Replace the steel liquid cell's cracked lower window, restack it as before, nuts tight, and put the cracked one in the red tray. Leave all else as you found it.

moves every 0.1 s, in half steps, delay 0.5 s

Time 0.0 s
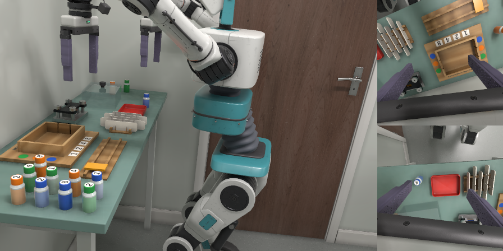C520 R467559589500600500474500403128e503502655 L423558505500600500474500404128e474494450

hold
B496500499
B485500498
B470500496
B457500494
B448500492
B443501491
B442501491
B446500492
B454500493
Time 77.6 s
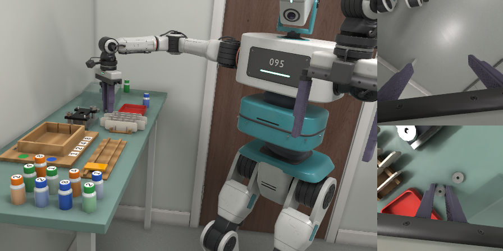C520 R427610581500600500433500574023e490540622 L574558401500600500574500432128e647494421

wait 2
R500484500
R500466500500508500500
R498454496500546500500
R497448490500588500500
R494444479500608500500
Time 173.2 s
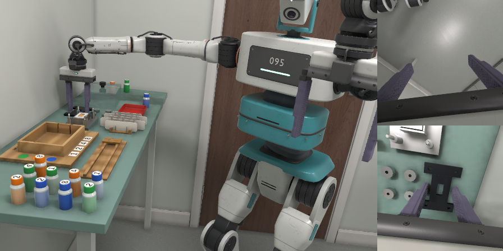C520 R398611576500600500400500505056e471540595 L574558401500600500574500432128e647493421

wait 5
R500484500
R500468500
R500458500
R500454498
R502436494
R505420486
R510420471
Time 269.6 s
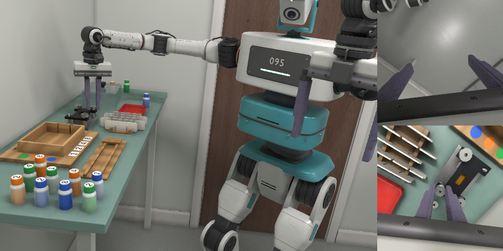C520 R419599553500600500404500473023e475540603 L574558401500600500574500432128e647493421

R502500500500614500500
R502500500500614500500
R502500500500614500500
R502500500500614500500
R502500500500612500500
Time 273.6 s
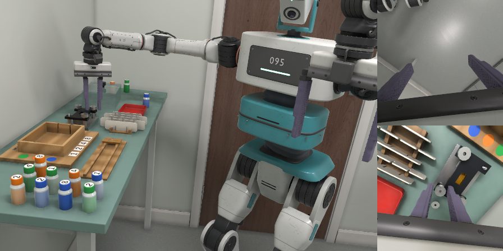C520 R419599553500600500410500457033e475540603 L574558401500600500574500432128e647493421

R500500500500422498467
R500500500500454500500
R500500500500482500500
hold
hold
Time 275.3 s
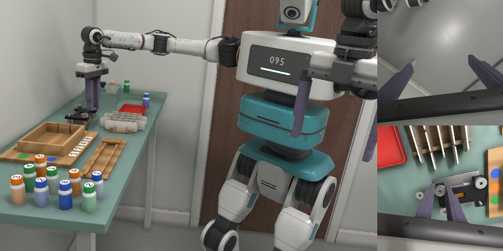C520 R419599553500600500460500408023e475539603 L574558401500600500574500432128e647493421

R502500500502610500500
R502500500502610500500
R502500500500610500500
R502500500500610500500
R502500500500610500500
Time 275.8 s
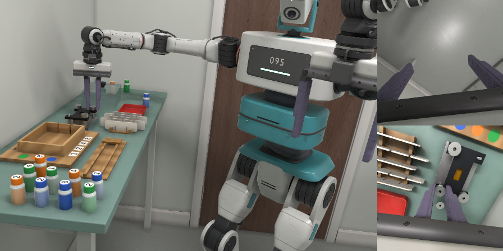C520 R419599553500600500400500500023e475539603 L574558401500600500574500432128e647493421

R502500500500608500500
R502500500500608500500
R502500500500610500500
R502500500500610500500
R502500500500608500500
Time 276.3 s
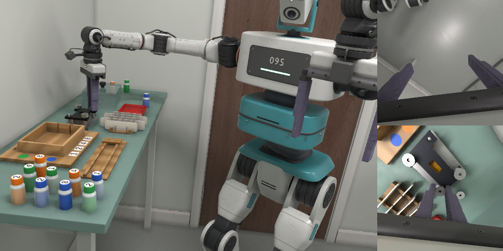C520 R419599553500600500451500587023e475539603 L574558401500600500574500432128e647493421

R502500500500592500500
R502500500500574500500
R502500498500556500500
R502500498500542500500e498494500
R502500498500526500500 Le500506498
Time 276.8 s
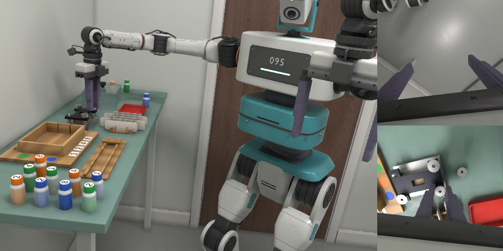C520 R419599553500600500542500591023e475540603 L574558401500600500574500432128e647493421

R500500500500516500500
R500500500
hold
hold
hold
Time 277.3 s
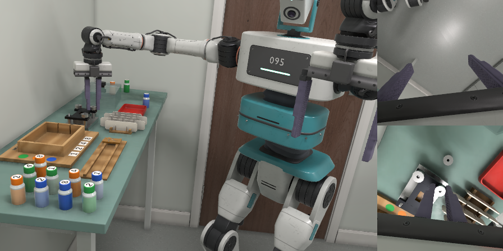C520 R419599553500600500593500538023e475539603 L574558402500600500574500432128e647492421

R500500500500502500511
hold
hold
hold
hold
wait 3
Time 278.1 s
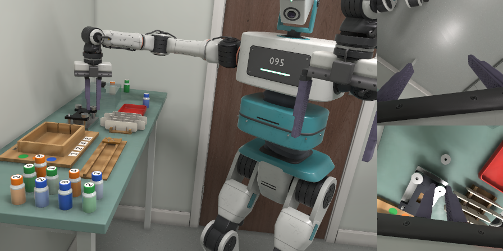C520 R419599553500600500595500532023e475540603 L574558401500600500574500432128e647493421

R500484500
R500470502500494500500
R497470512500458498500
R492478523500416498500
R489488539500394500500
R486496551500388500500
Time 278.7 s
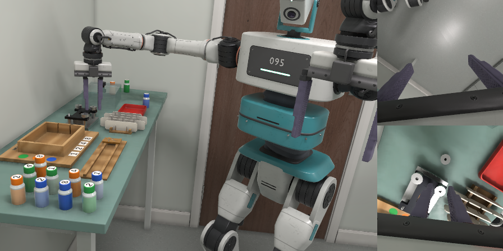C520 R419599553500600500595500531034e475540603 L574558401500600500574500432128e647493421

R486512549500386500500
R489530541500384500500
R492544529500384500500
R494548520500386500500
R497540510500390500500
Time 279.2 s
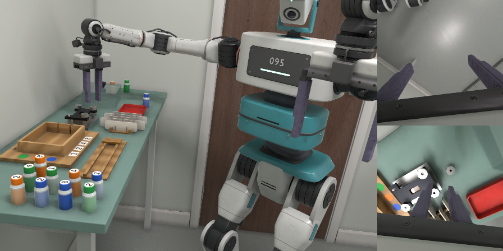C520 R417593560500600500557500582034e476539604 L574558401500600500574500432128e647493421

R498526504498402500500
R500512502498440500500
R500504500500480500500
hold
R500500500
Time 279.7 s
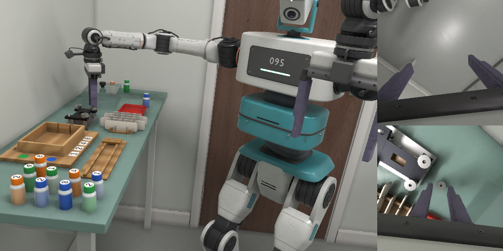C520 R415601569500600500462500593034e478539608 L574558401500600500574500432128e647493421

hold
hold
hold
R500516500
R500532500
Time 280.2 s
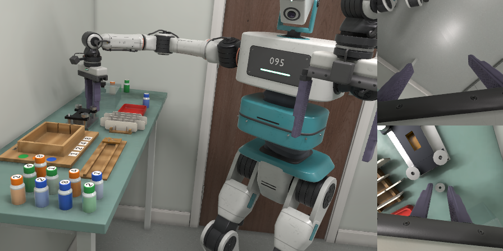C520 R415605569500600500424500565034e478539608 L574558401500600500574500432128e647493421

R500530500
R500518500500498502466
hold
R500502500500500500500
hold
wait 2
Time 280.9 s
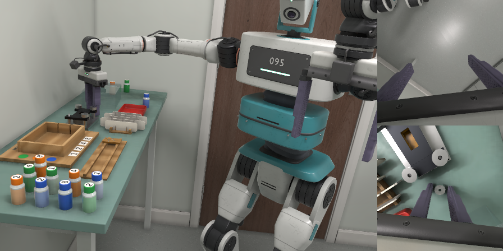C520 R415610569501600500424500565034e478540608 L574558401500600500574500432128e647493421

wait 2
R500482500
R500460498500494500500
R498442494500464500500
R497436488500430500500
R492440471500406500500
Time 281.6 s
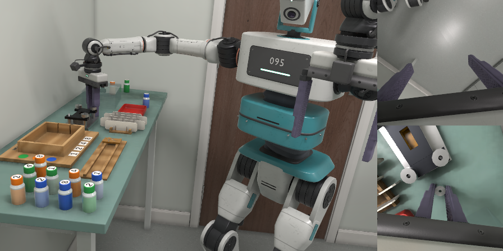C520 R415611569500600500424500565023e479540609 L574558401500600500574500432128e647493421

R488450455500392498500
R483470440502386500500
R478490426500386500500
R477500416500386500500
R475502410500384500500
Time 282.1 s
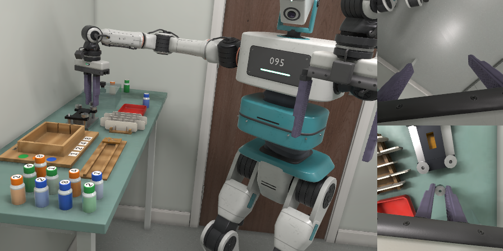C520 R414598567499600500405500532023e478539608 L574558401500600500574500432128e647493421

R475504414500384502500
R478506424500388502500
R482506444500398502500
R489508467500416500500
R495506486498450500500
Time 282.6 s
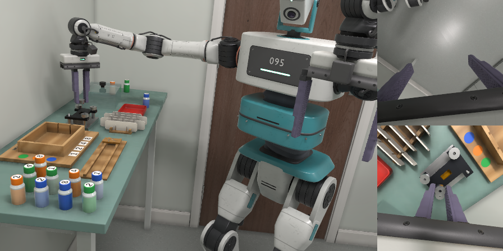C520 R408592547501600500428500431023e470541591 L574558401500600500574500432128e647493421

hold
hold
hold
hold
hold
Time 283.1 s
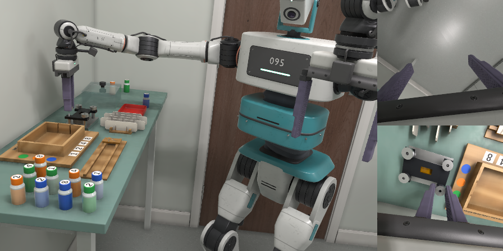C520 R404594532501600500511500401023e465540572 L574558401500600500574500432128e647493421

hold
R500508500
R500516500
R498516500
R498510502
R500508500
R502508500
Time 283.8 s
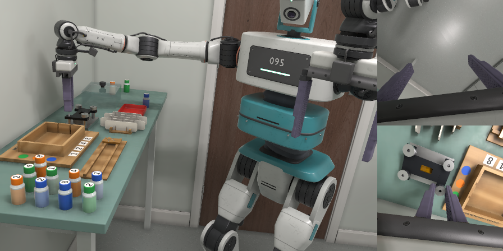C520 R404594532500600500514500401023e465541572 L574558401500600500574500432128e647493421

hold
hold
R500502500500548500500
R500502500500596500500
R500502500500612500500
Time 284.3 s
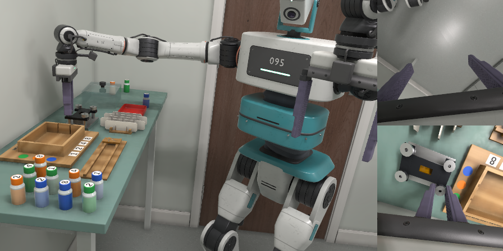C520 R403598532500600500514500401023e465542573 L574558401500600500574500432128e647493421

R500502500500614500500
R500502500500614500500
R500502500502612500500
R500502500502612500500
R500502500500614500500
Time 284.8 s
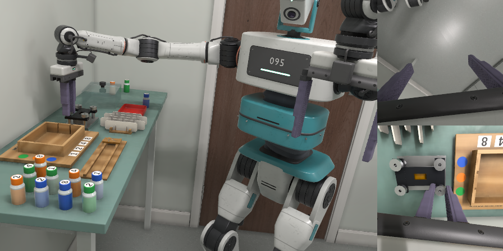C520 R403598532500600500478500402023e466542573 L574558401500600500574500432128e647493421

R500502500500614500500
R500502500500614500500
R500502500500614500500
R500502500500614500500
R500502500500614500500
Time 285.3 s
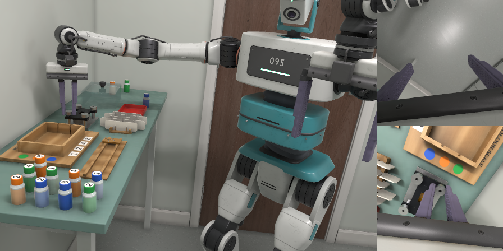C520 R404598532500600500403500474023e466543573 L574558401500600500574500432128e647493421

R500502500500614500500
R500502500500614500500
R500502500500612500500
R500502500500612500500
R500502500500614500500
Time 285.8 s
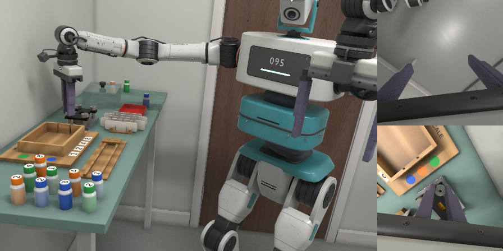C520 R404598532500600500441500581023e466544572 L574558401500600500574500432128e647493421

R500502500500614500500
R500502500502614500500
R500502500502614500500
R500502500500614500500
R500502500500614500500
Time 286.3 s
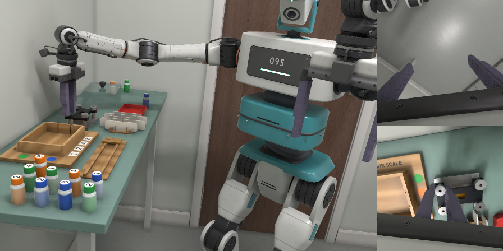C520 R404598532500600500544500590023e466545572 L574558401500600500574500432128e647493421

R500502500500606500510
R500502500500564500500e498496500
R500502500500522500500
hold
R498500500500490500500
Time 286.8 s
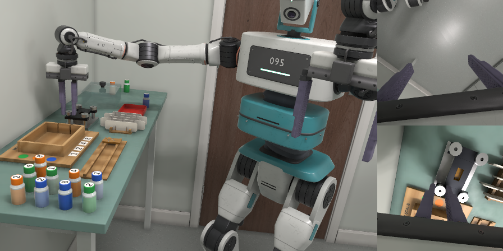C520 R404598532500600500600500502023e466547571 L574558401500600500574500432128e647493421

R500498500500450500500
R500498500500406500500
R500500500500386500500
R500500500500384500500
R500500500500384500500
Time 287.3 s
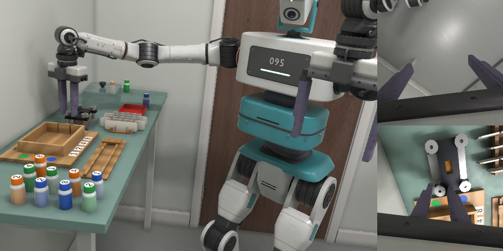C520 R404599532500600500593500463033e466547571 L574558401500600500574500432128e647493421

R500500500500384498500
R500500500500384498500
R500500500498382500500
R500500502498382500500
R498500500500384500500
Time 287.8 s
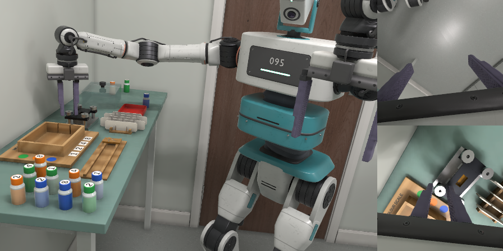C520 R404599532500600500585500552033e466546572 L574558401500600500574500432128e647493421

R498500498500384500500
R500500498500384500500
R500500500498384500500
R500500502498384500500
R500500502500384500500
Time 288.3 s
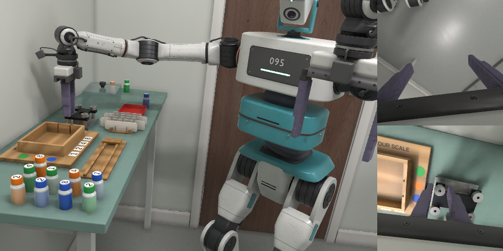C520 R404599532500600500501500600033e466544572 L574558402500600500574500432128e647493421

R500500500500382500500
R500500498500382500500
R500500500500384500500
R500500500500384500500
R500500500500384500500
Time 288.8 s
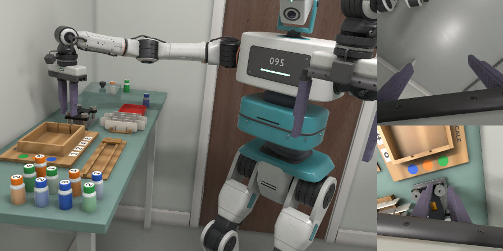C520 R403599532500600500406500534033e466543573 L574558401500600500574500432128e647493421

R500500500500384498500
R500500500500386498500
R500500500500400500500
R500498502500422500467
R500498502500454500500
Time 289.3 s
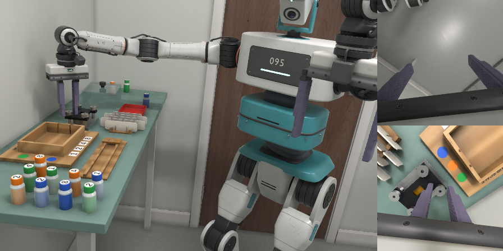C520 R403599532500600500429500430033e466542573 L574558401500600500574500432128e647493421

R500500500500482500500
hold
hold
hold
hold
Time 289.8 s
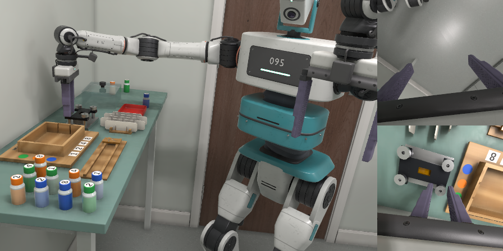C520 R403598532500600500511500401031e465541573 L574558401500600500574500432128e647493421

R500502500500550500500
R500502500500598500500
R500502500502612500500
R500502500502612500500
R500502500500614500500
R500502500500614500500
R500502500502614500500
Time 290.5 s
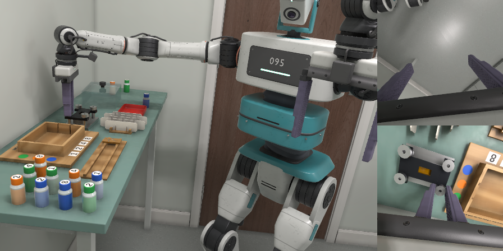C520 R403598532500600500499500400023e465541573 L574558401500600500574500432128e647493421

R500502500502614500500
R500502500500612500500
R500502500500612500500
R500502500500614500500
R500502500500614500500
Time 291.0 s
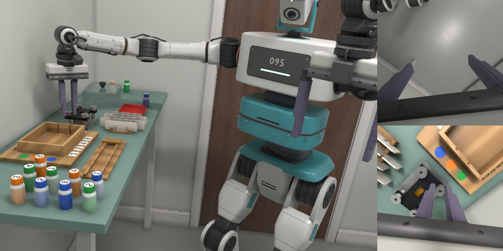C520 R403598532500600500417500445023e466542573 L574558401500600500574500432128e647493421

R500502500500614500500
R500502500500614500500
R498502500500614500500
R498502500502614500500
R498502500502614500500
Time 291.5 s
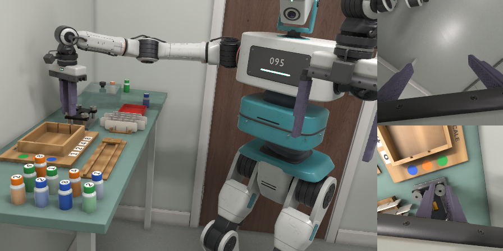C520 R404598532500600500418500557023e466543573 L574558401500600500574500432128e647493421

R500502500500612500500
R500502500500612500500
R500502500502614500500
R500502500502614500500
R500502500500614500500
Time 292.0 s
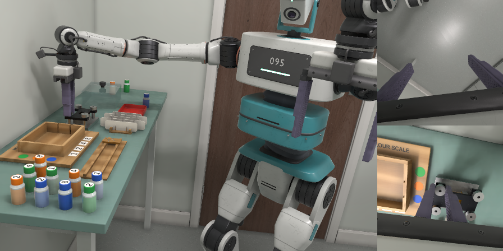C520 R404599532500600500513500599023e466544572 L574558401500600500574500432128e647493421

R500502502500614500500
R500502500500606500510
R500502500500566500500
hold
hold
